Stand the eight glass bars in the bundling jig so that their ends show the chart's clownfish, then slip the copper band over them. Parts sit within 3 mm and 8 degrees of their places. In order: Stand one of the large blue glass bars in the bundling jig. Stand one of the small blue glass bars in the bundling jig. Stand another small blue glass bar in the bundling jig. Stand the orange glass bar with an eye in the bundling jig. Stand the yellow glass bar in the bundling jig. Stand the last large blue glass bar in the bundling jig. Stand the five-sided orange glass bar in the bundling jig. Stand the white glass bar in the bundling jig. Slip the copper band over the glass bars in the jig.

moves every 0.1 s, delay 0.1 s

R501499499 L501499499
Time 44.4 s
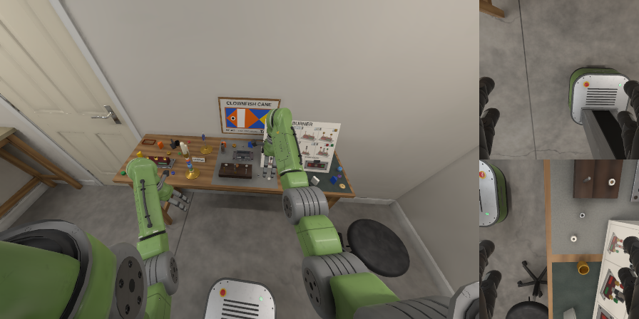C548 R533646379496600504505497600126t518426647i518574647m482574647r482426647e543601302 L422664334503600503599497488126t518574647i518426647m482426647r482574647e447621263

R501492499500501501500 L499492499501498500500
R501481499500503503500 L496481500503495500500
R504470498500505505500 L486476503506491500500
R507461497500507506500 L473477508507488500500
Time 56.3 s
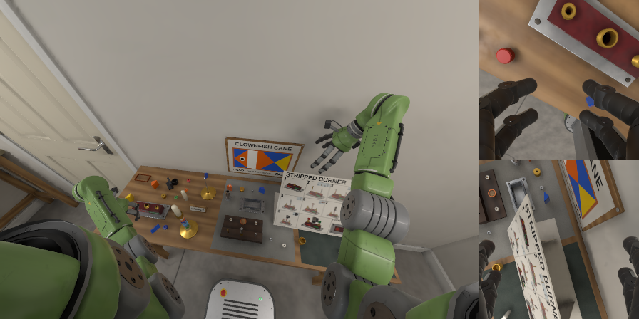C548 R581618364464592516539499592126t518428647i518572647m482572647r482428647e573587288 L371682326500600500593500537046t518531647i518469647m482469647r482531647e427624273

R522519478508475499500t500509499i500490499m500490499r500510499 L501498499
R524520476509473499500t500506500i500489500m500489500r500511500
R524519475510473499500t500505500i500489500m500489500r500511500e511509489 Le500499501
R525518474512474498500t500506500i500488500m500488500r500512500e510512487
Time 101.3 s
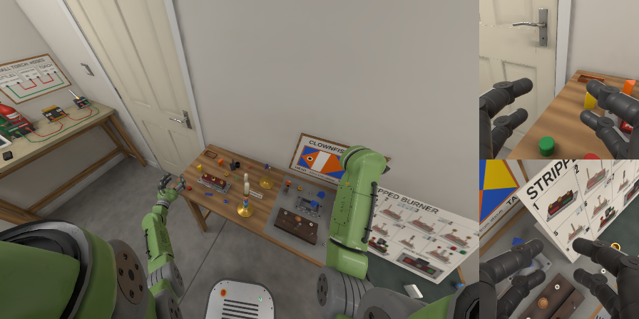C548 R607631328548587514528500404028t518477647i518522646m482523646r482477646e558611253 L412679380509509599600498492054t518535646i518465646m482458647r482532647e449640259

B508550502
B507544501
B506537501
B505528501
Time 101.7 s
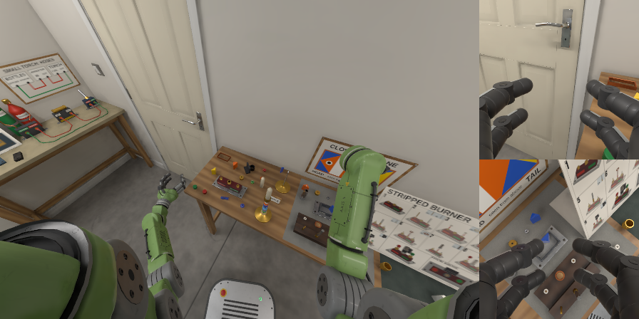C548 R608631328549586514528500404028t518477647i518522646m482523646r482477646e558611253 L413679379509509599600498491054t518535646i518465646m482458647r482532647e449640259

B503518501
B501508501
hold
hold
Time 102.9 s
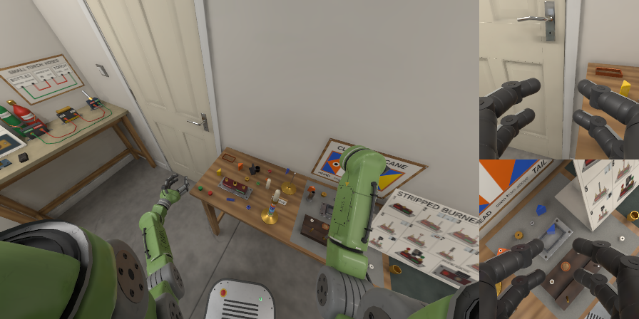C548 R607631328548586514528500404028t518477647i518522646m482523646r482477646e555611254 L422679377526515595596503473033t518524646i518475647m482467647r482522647e446639259

L536499488495523509500t500495500i500505500m500513500r500496500
L536500488496523509500t500499500m500508500r500499500
L537500487497523509500t500495499i500506498m500505498r500492498
L537500486498523509500t500498500i500502500m500503500r500499500
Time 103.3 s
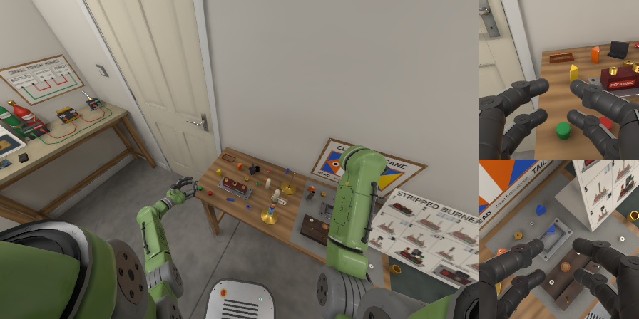C548 R607631328548587514528500404028t518477647i518522646m482523646r482477646e555611254 L439679371553527581581513443020t518518646i518482647m482480647r482517647e446637260

L537500486498524509500t500497499i500505498m500507498r500495498
L538499486500525510500t500492497i500512496m500515495r500488495
L539500486501524510500t500501501i500499501m500501501r500503501
L538500486502524510500m500496502
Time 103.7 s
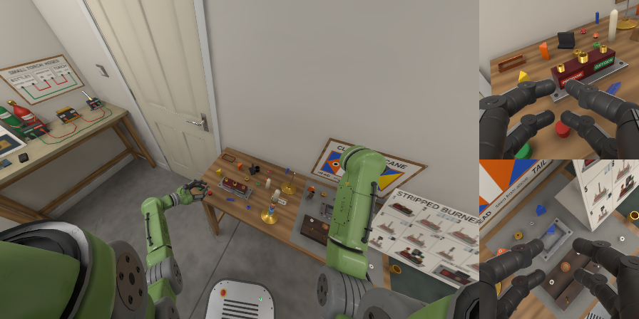C548 R607631328548587514528500404028t518477647i518522646m482523646r482477646e555611254 L455680364572537558554522419004t518511644i518491644m482491644r482507644e445635262

L537500486503525510500
L537501486503525509500
L537502486504524508500r500501500
L534504487505522507500
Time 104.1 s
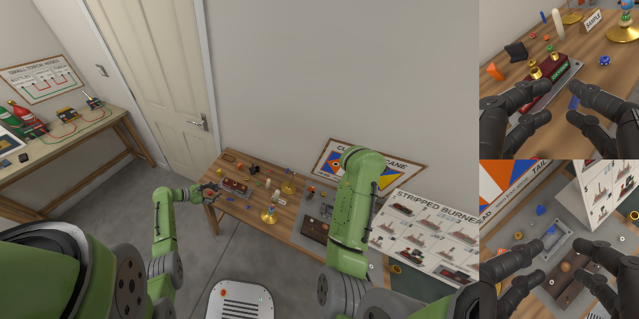C548 R607631328548587514528500404028t518477647i518522646m482523646r482477646e555611254 L472681358582547532518531407016t518516647i518485647m482485646r482516647e446634266

L529506489505520506500
L520508492504517505500
L512510495503512504500
L505506497502507502500
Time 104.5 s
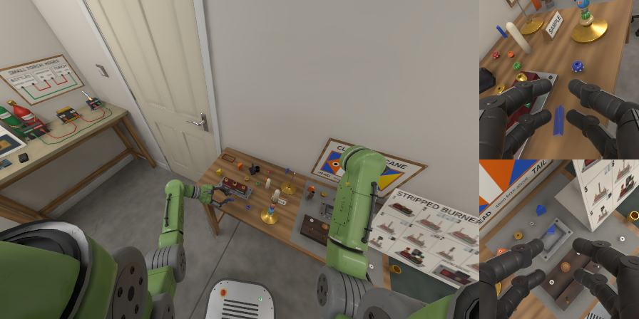C548 R607631328548587514528500404028t518477647i518522646m482523646r482477646e554611254 L483685353584553512489538408016t518516647i518484647m482484646r482516647e446634272

hold
hold
L500509503
L501519507
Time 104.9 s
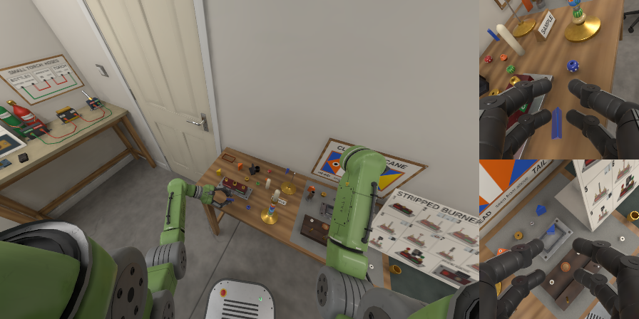C548 R607631328548587514528500404028t518477647i518522646m482523646r482477646e555611254 L484686353584554509485539409016t518516647i518484647m482484646r482516647e447634274

L501522509
L500521509500500500500
L500516506
L500511503
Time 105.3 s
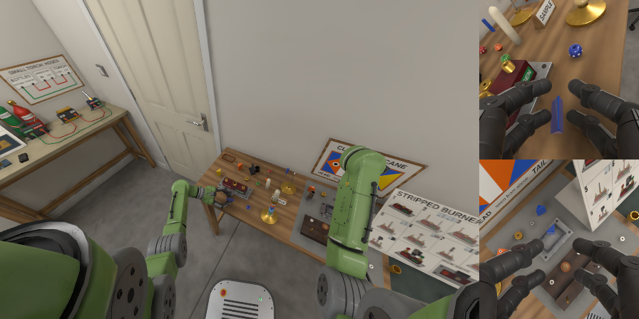C548 R607631328548587514528500404028t518477647i518522646m482523646r482477646e555611254 L484696357584553508485538409016t518516647i518484647m482484646r482516647e445634280

L500505501
hold
hold
hold
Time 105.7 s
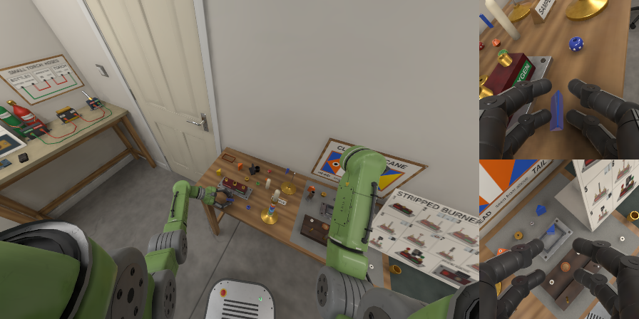C548 R607631328548587514528500404028t518477647i518522646m482523646r482477646e555611254 L484698358584554509485538409016t518516647i518484647m482484646r482516647e445634283

hold
hold
L500500500
hold
hold
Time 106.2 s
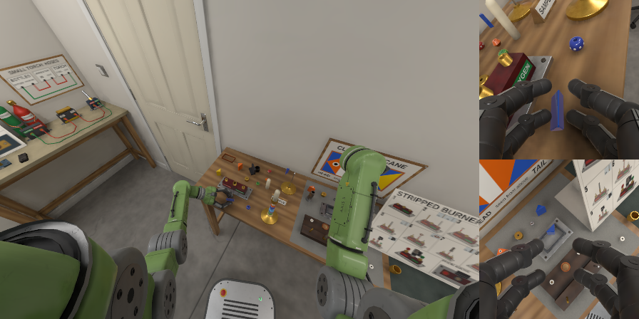C548 R607631328548587514528500404028t518477647i518522646m482523646r482477646e555611254 L484698358584554509485538409016t518516647i518484647m482484646r482516647e445634283

Lm500505500
Lm500509497r500491497
Lm500509497
Lm500509496r500491496
Lm500509496r500491496
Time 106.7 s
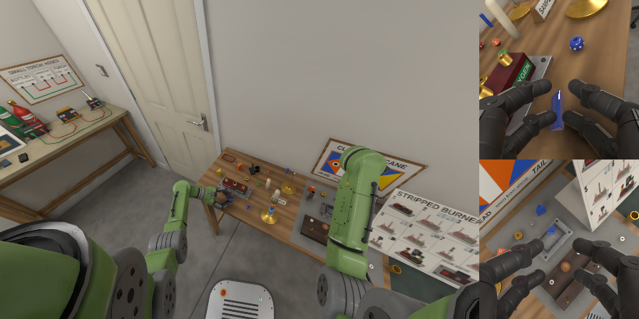C548 R607631328548587514528500404028t518477647i518522646m482523646r482477646e555611254 L484698358584554509485538409016t518516647i518484647m482491645r482510645e445634283

hold
hold
Lr500492496
hold
hold
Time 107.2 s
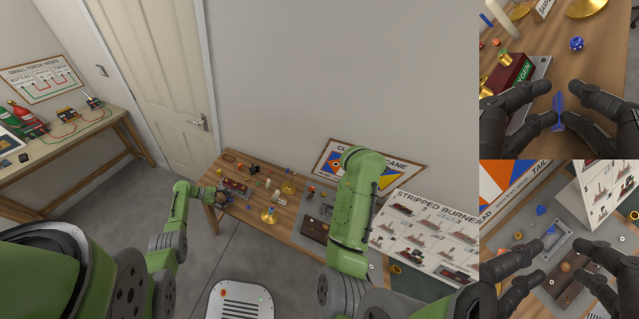C548 R607631328548587514528500404028t518477647i518522646m482523646r482477646e555611254 L484698358584554509485538409016t518516647i518484647m482492644r482509644e445634283

L500489499
L500479499500501501500
L501483499499504506500
L502491499499508512500
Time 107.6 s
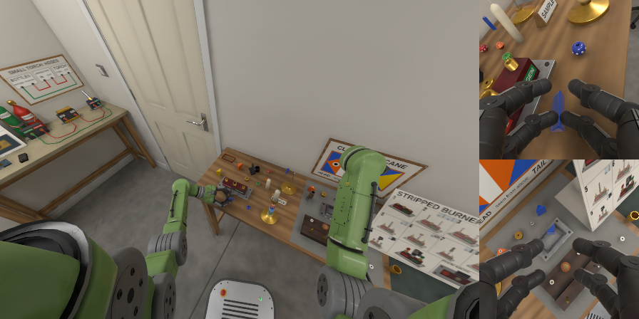C548 R607631328548587514528500404028t518477647i518522646m482523646r482477646e555611253 L484694358583555509484538409016t518516647i518484647m482492644r482509644e446634281

L503494500500510516500
L503494500501511518500
L503494499502512520500
L504494498502512521500
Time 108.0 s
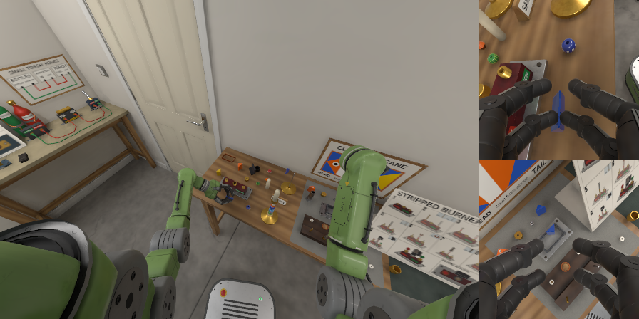C548 R607631328548587514528500404028t518477647i518522646m482523646r482477646e555611254 L485692358569572498464532413016t518516647i518484647m482492644r482509644e448631284

L504494497504511521500
L503495497505511520500
L503495497506511519500
L503496497507510519500
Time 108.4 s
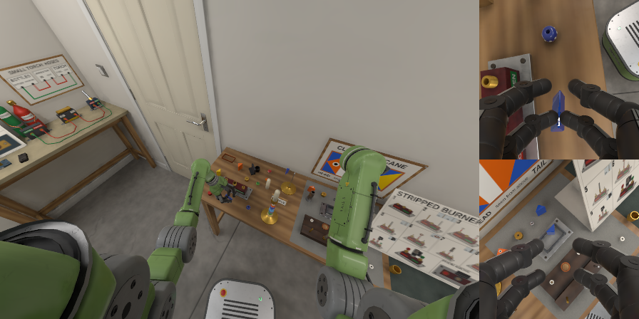C548 R607631328548587514528500404028t518477647i518522646m482523646r482477646e554611254 L485690357543590493441522422016t518516647i518484647m482492644r482508644e453628285

L503497496509510519500
L503496496510510518500
L503497495511509517500
L503498494512509517500
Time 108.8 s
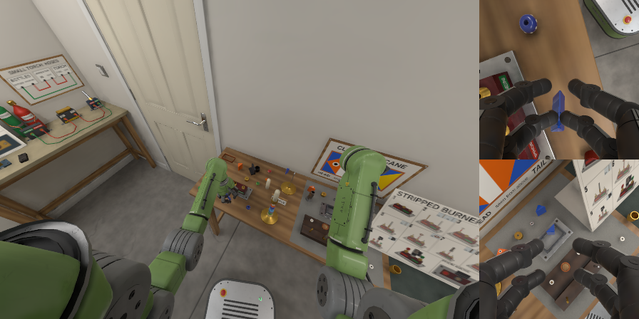C548 R607631328548587514528500404028t518477647i518522646m482523646r482477646e554611254 L486689356515599501425512435016t518516647i518484647m482492644r482508644e458629280

L503500493513509516500
L503503493514509514500
L502506494515508513500
L501508495516508513500
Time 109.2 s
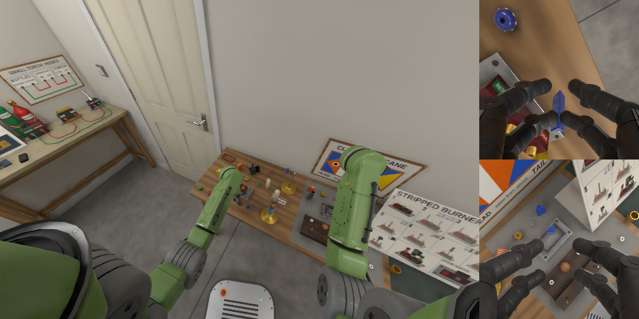C548 R607631328548587514528500404028t518477647i518522646m482523646r482477646e554611254 L487689355492598520415504448016t518516647i518484647m482492644r482508644e460632272

L500508496517508511500
L500508496516508509500
L500507497514507507500
L499507498512505505500
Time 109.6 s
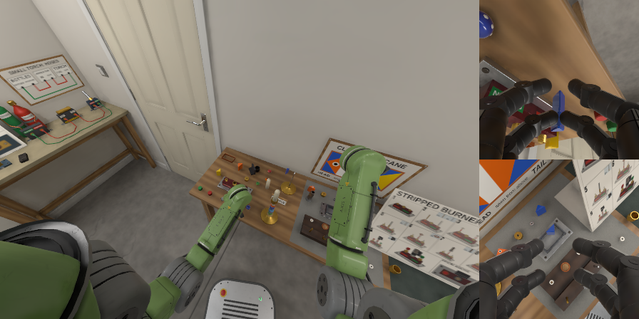C548 R607631328548587514528500404028t518477647i518522646m482523646r482477646e554611254 L487692354480588544409500459016t518516647i518484647m482492644r482508644e458637261

L499510498
L499513499
L499509499501500500500
hold
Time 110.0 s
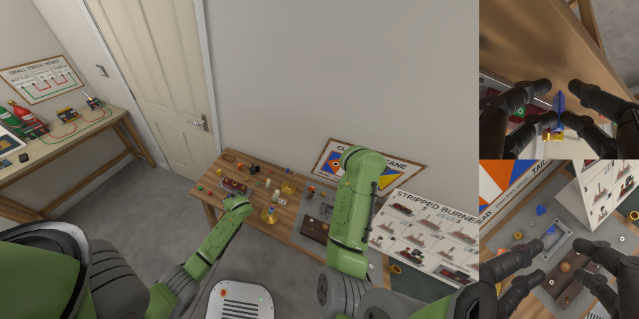C548 R607631328548587514528500404028t518477647i518522646m482523646r482477646e555611254 L487697354478582554407500463016t518516647i518484647m482492644r482508644e456639258

hold
hold
hold
L499502499501500499500
L499505499502500497500
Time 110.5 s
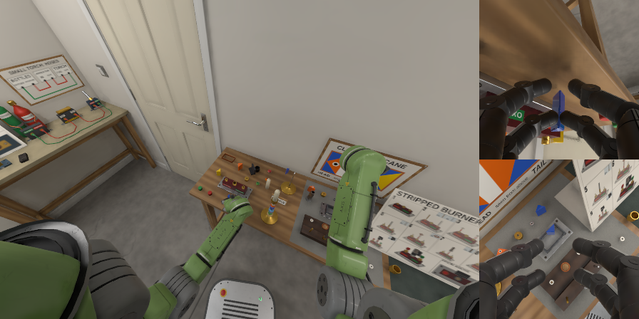C548 R607631328548587514528500404028t518477647i518522646m482523646r482477646e554611254 L487697354478581554407500463016t518516647i518484647m482492644r482508644e456639257

L498505499
L499503499
L499502499
L500501499
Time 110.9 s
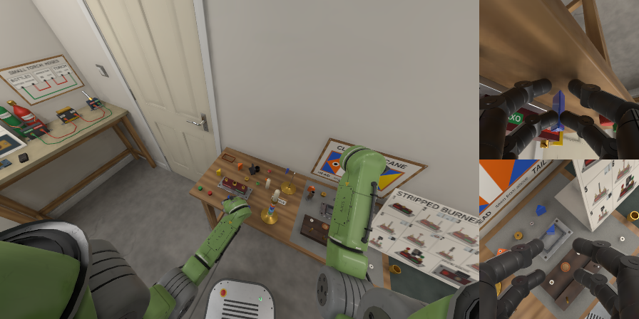C548 R607631328548587514528500404028t518477647i518522646m482523646r482477646e554611254 L486699354480581556407503463016t518516647i518484647m482492644r482508644e455640256

hold
hold
hold
Lm500496499r500504499
hold
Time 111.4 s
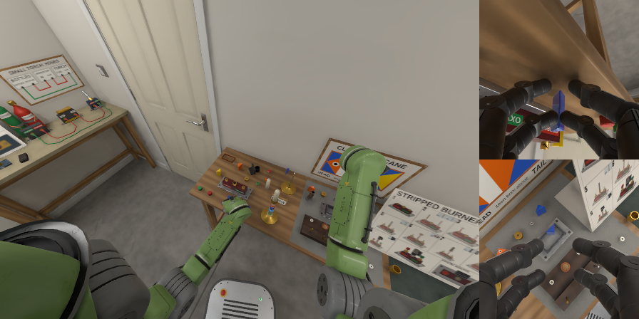C548 R607631328548587514528500404028t518477647i518522646m482523646r482477646e554611254 L486700354480581556407503463016t518516647i518484647m482492644r482509644e455640256

Lm500496499r500504499
L499500499m500495500r500504500
Lm500494501r500506501
Lm500495501
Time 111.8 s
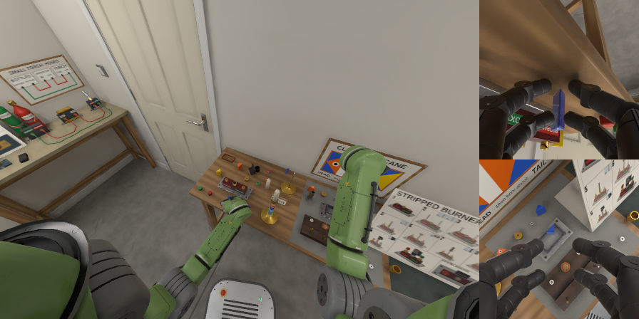C548 R607631328548587514528500404028t518477647i518522646m482523646r482477646e554611254 L486700354480581556407503463016t518516647i518484647m482487643r482514643e455640256

hold
hold
hold
L499497499494500498500t500504500i500496500m500497503r500502503
L499494500487499495500t500505500
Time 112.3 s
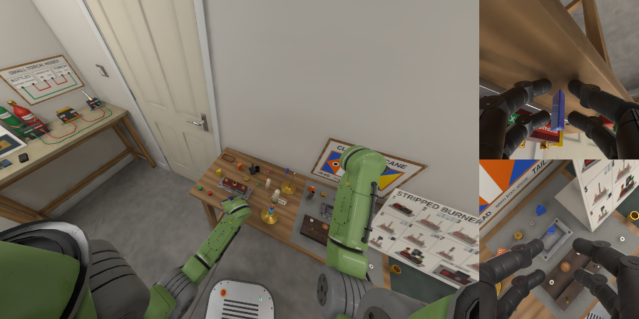C548 R607631328548587514528500404028t518477647i518522646m482523646r482477646e554611254 L486700354481582555407503463016t518516647i518484647m482483644r482518644e455640256

L499491501481499493500t500503500
L499490502478500492500
L499490502476500491500
L499491502476500491500t500499500
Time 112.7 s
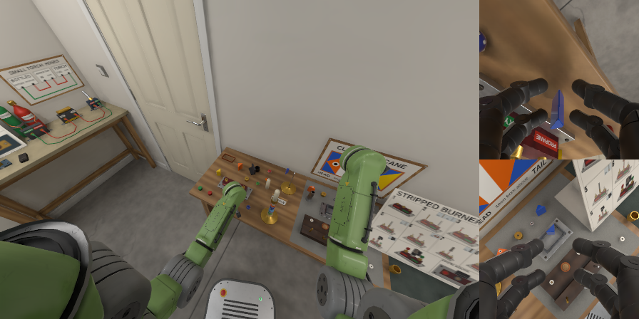C548 R607631328548587514528500404028t518477647i518522646m482523646r482477646e554611254 L486697353490595529408502462024t518520647i518481647m482480647r482520646e458637264

L498492504476500491500
L498494505477500492500
L498496504480500493500
L498498502485500494500
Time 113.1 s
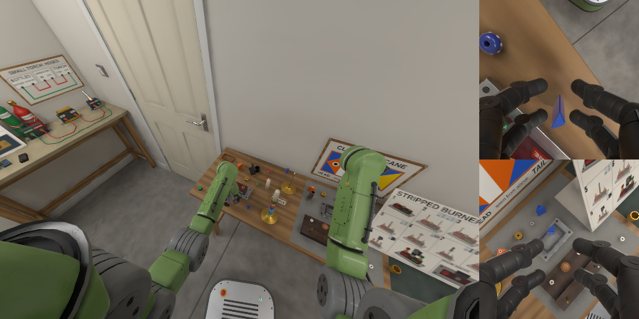C548 R607631328548587514528500404028t518477647i518522646m482523646r482477646e554611254 L486694354503600495408500461023t518519647i518481647m482480647r482520646e461629282

L498499500492500497500
hold
L500499499
hold
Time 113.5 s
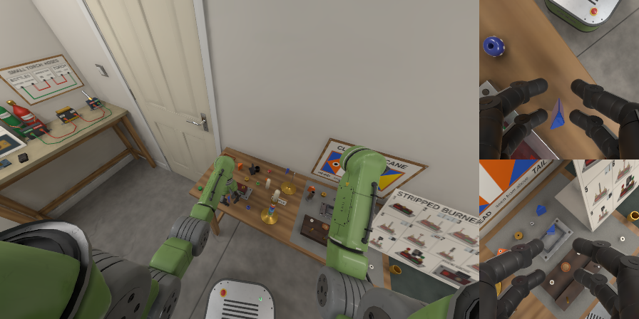C548 R607631328548587514528500404028t518477647i518522646m482523646r482477646e554611253 L486694354506599484408500461023t518519647i518481647m482480647r482520646e462625289

Lm500503501r500497501
Lm500507498r500493498
Lm500507498
Lm500507498r500493498
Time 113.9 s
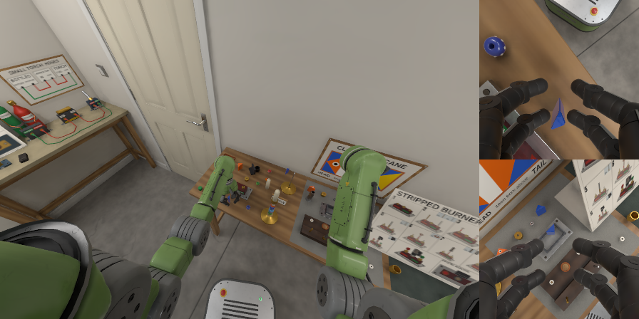C548 R607631328548587514528500404028t518477647i518522646m482523646r482477646e554611254 L486694354506599484408500461023t518519647i518481647m482484646r482515646e462625290

Lm500507498r500493498
Lm500507497r500493497
Lm500507497r500493497
hold
Lm500506498r500494498
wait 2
L503488499499498501500
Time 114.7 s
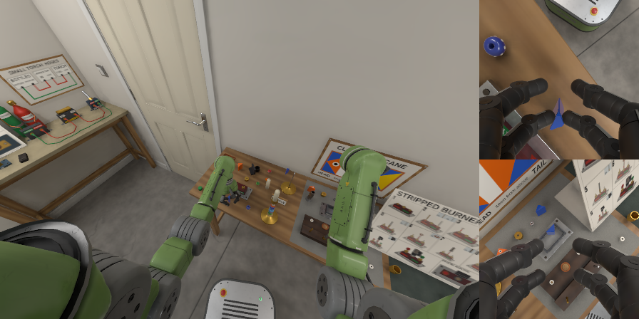C548 R607631328548587514528500404028t518477647i518522646m482523646r482477646e554611254 L486694354506599484408500461023t518519647i518481647m482489645r482511644e462625290

L508476500499496502500
L518468502497491504500
L527464503495487505500
L534463505494486506500
